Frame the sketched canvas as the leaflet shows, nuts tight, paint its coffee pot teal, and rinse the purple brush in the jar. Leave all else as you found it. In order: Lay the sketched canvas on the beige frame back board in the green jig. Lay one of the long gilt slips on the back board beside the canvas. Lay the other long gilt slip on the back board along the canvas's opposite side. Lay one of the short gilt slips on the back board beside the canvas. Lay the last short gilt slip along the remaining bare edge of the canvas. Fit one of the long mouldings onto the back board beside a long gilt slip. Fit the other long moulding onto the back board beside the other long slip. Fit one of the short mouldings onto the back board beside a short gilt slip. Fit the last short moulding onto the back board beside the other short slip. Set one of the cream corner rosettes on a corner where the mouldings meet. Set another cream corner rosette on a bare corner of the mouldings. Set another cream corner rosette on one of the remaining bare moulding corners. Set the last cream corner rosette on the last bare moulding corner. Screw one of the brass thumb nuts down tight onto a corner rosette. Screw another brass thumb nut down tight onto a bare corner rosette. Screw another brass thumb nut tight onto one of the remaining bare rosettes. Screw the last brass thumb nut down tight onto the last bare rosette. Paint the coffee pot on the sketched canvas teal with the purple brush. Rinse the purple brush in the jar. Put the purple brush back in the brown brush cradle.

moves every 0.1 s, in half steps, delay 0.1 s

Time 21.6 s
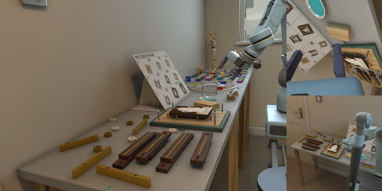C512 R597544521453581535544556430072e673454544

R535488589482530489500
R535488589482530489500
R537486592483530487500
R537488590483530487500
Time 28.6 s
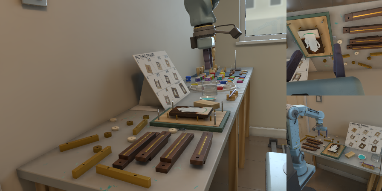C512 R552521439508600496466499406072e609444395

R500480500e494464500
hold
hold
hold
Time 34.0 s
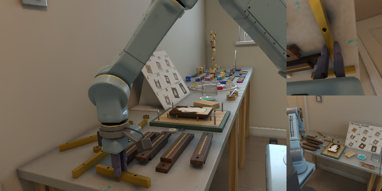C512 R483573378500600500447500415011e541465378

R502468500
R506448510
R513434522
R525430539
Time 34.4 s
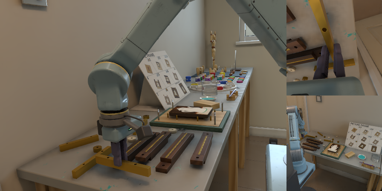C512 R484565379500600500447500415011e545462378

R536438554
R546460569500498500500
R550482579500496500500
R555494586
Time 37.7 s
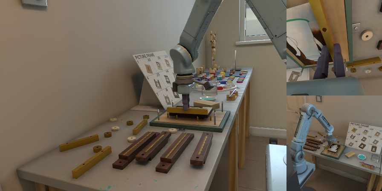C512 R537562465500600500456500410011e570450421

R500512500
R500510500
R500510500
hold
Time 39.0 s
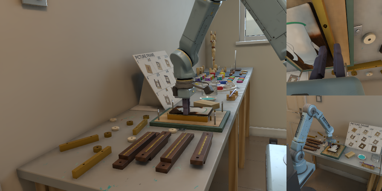C512 R537566465500600500456500410016e568452423

R500498500
R500492500
R500482500
R500470500
R495462497500498500500
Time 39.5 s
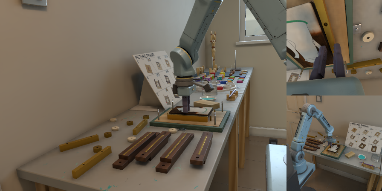C512 R537563465500600500456500410016e569451422

R488460491500494500500
R476466480500484500500
R457476464500474500500
R436486451500462500504
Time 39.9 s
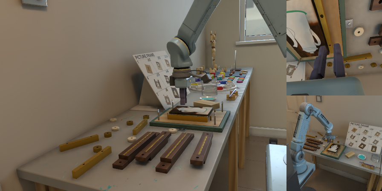C512 R533555462500600500464500407016e573448418

R424498442500454500500e470506480
R415502435500448500500
R412502430500448500500
R415502435500448500500
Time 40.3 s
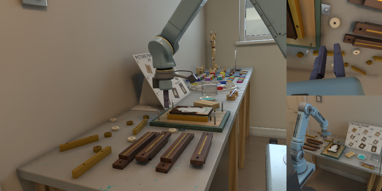C512 R516554449500600500498500400016e567449413

R412504432500446502500
R414504433500448502500
R414502433500448500500
R415502435500448500500
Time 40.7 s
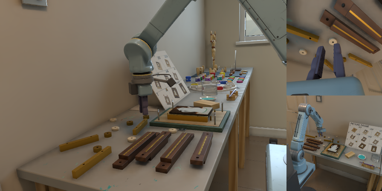C512 R497555434500600500538500407020e559453411

R415502435500448500500
R415502435498448500500
R414504433498448501500
R419504438500452502500
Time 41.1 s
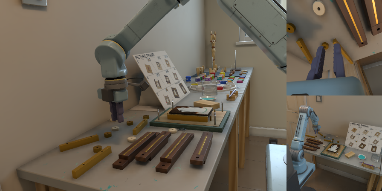C512 R478555420501600500571499430020e548460409

R431502445500458502500
R448502460500468500500
R464500472500478500500
R481500485500488502500
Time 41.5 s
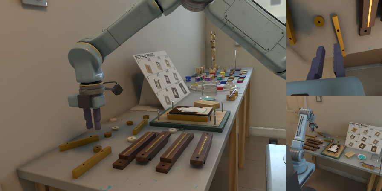C512 R464556410501600500588500453020e538468406

R493500496
hold
R500500500
hold
hold
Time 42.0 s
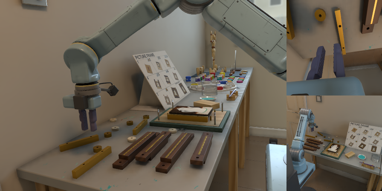C512 R463556408500600500590500456020e536470406

hold
R501504496
R502510492
R504520484
R507528479
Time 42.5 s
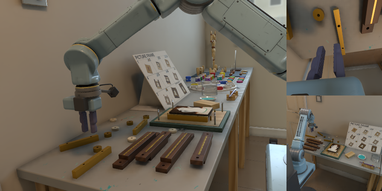C512 R463557407500600500590500456020e536470406

R509538471500500498500
R508544469
R507544471
R507538479
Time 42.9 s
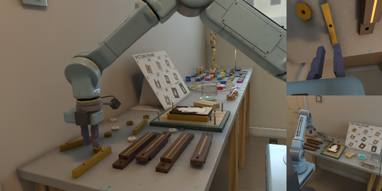C512 R465566401501600500590499456020e534472403

R502532490
R499530498
R498520501
R498510501
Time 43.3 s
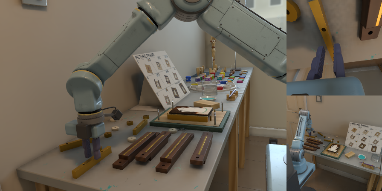C512 R465573399501600500590499456020e532474402

R498504501
R498502500500500500480
hold
R500500500
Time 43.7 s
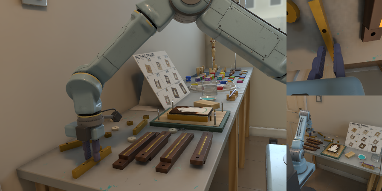C512 R465574399500600500590500456015e531475402

hold
hold
hold
hold
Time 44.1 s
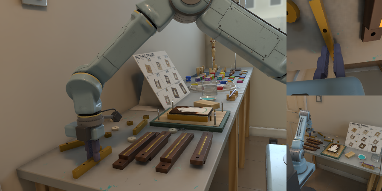C512 R465574399501600500590500456011e531475402

hold
R500484500
R501464502
R513444514
R524430527
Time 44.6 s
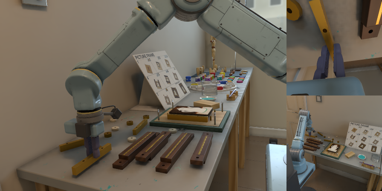C512 R465570399501600500590500456011e532474402

R541432541500506500500
R554442555500514500500
R565466568500524498500
R571486578500534498500
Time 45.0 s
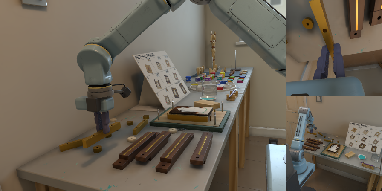C512 R473556408500600500588500452011e543463406

R575496579500540500500
R576498581500542500500e546470514
R576500581500540498500
R576500581500540498500
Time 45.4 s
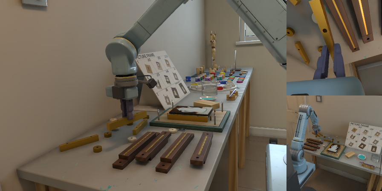C512 R490554425500600500570500429011e554456410

R578500582500542500500
R578500582500542500500
R578500582500542500500
R578500582500542498500
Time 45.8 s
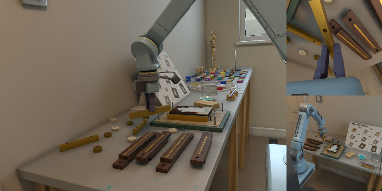C512 R507554443500600500544500410011e563451415

R578500582500542498500
R578500582500542500500
R577500579502542500500
R578500584502544500500
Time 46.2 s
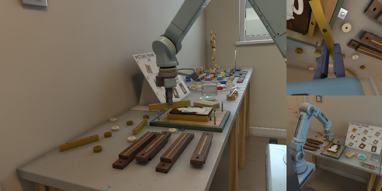C512 R524554460500600499514499401011e570450420

R578500584500542500500
R580500584500542498500
R578500582500542498500
R575502579500542500500
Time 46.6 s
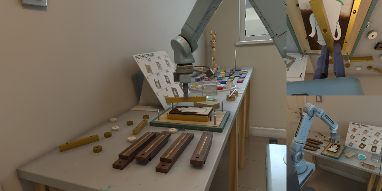C512 R542554478500600500482500402011e575450426

R560512563500532500500
R541524543500522500500
R521528524500512500500
R506526508
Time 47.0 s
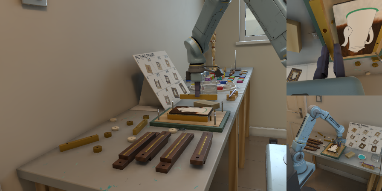C512 R555557492500600499458500409011e577453434

hold
R500504498
R500500500
hold
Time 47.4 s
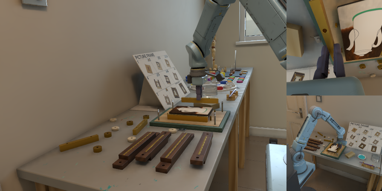C512 R556560493500600499456500410011e576454436

hold
hold
R493502496
R485502494
R478506490
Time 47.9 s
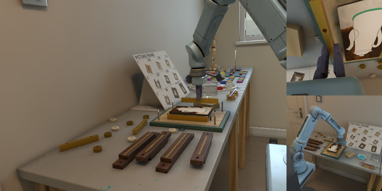C512 R555560493500600499456500410011e576454436

R476510490
R483514494
R494516499
R500516500
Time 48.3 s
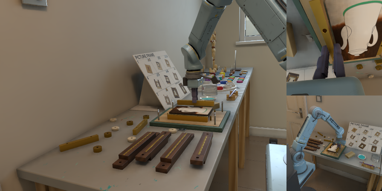C512 R551562491500600499456500410011e573455436

R500512500
R500510500
R500508500
R500506500
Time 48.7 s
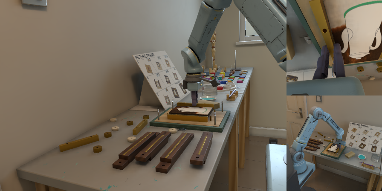C512 R551565491500600499456500410011e572457437

hold
hold
hold
R500500500500500500510
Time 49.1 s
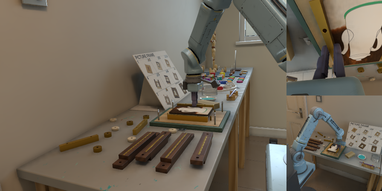C512 R551566491500600499456500410011e572457438

R500500500500500500505
hold
hold
R500498500
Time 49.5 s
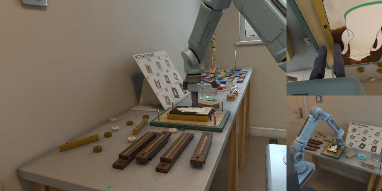C512 R551566491500600499456500410016e572457438

R500494500
R500488500
R500478500
R498470500
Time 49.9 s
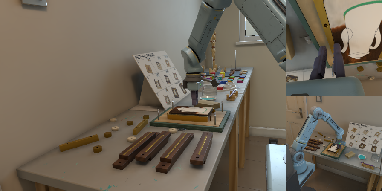C512 R551564491500600499456500410016e573456437

R493464494498504501500
R486462490498510500500
R470468478500524500500
R451480465500536500504
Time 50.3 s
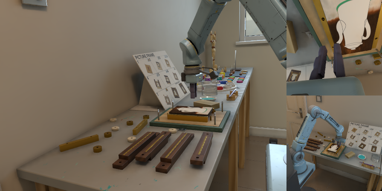C512 R548556489500600499451499413016e574453433

R434490452500550500500
R421498447500560500500e450506454
R414504441500566498500
R414504441500566498500
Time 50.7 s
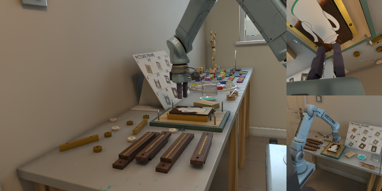C512 R533554479500600499421499439020e567453424

R414502439500568500500
R414504439500566500500
R414504439498566500500
R414504439498566500500
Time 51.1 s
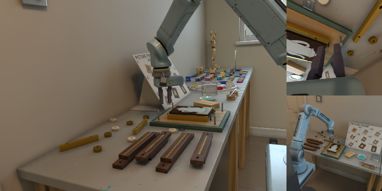C512 R514555466500600500401500485020e555456414

R426502448500558500500
R439502458500548500500
R458502471500534500500
R475502483500520500500
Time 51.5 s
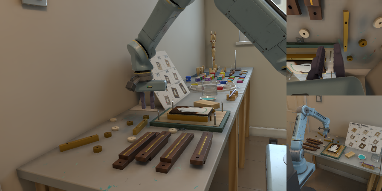C512 R499555455500600500403500526020e546461404

R489500493500510500500
hold
hold
hold
hold
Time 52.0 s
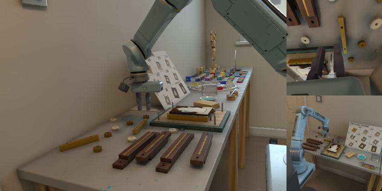C512 R497556454501600500405500532020e543463401

R499504504
R496510509
R492520516
R490528524
R488534532500500502500
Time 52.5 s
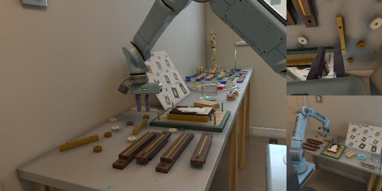C512 R496558456501600500405501532020e541464403

R487540536
R486542531
R490540524
R497534514
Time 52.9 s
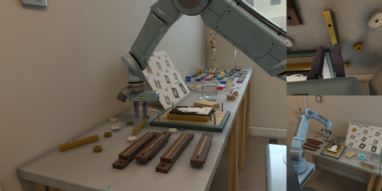C512 R493566463500600500405500532020e536471409

R501528504
R500520498
R502512499
hold
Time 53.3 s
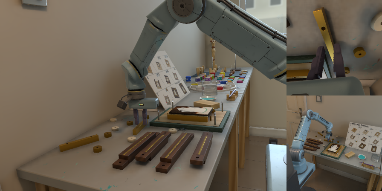C512 R492573464500600500405500532020e534474412

R502500500500500500480
hold
hold
hold
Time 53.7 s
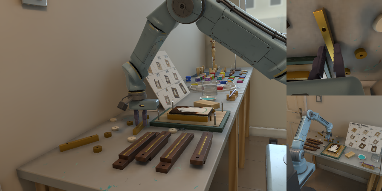C512 R493573464500600500405500532014e534475412

hold
hold
hold
hold
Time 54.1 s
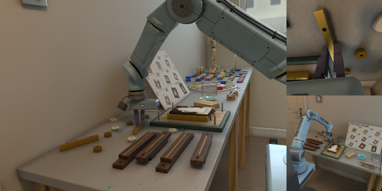C512 R493573464500600500405500532011e534475412

R500486500
R502466500
R505440503
R513424507
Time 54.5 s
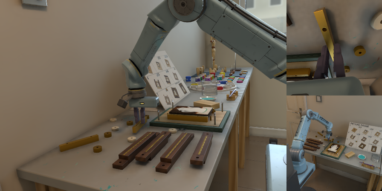C512 R493570464500600500405500532011e535473411

R532428519500502500500
R554446532500504500500
R573470545500508500500
R590490554500510500500
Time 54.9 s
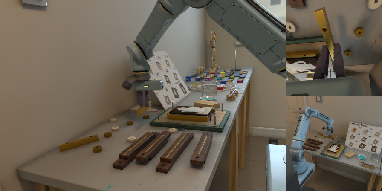C512 R500555468500600500406500533011e543465411

R595500557500510498500
R591502556500510498500
R573512545500510500500
R552522532
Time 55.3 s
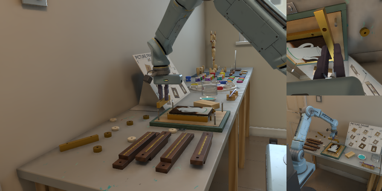C512 R520554480500600500409500541011e551461417

R525528515
R509526504500502498500
R500516500
R500504500500500500500
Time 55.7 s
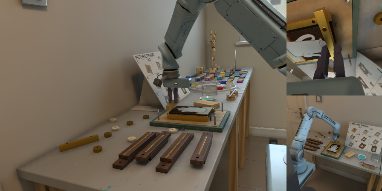C512 R527559484500600500410500543011e551462422

hold
hold
hold
R496500507
R492500516
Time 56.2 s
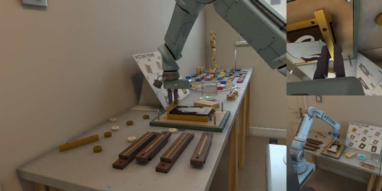C512 R527560484500600500410500543011e551462422

R488504524
R490508524500502498500
R494514517
R498516508500500500500
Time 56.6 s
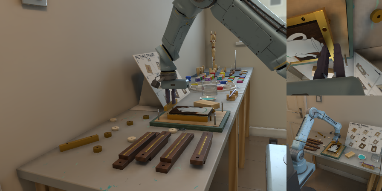C512 R525561489501600500410501544011e549465425

R500516502
R500512500
R500512498
R500512498
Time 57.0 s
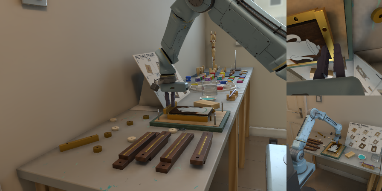C512 R524564490501600500410501544011e548467426

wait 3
R500502498
R500496498
R500482500
R500472500e503492488
